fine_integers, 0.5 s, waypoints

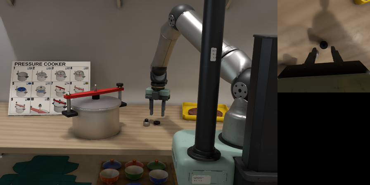R 586 243 59, -1 0 -100, -33 -94 0, 46. Base. Camera -830 323 498, 97 1 -23, 1 -100 2
58649,24261,5873,30950,-5329,-81,4596,0,0,0

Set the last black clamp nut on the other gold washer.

58621,24220,1441,30967,-5236,44,4596,-6,2,0
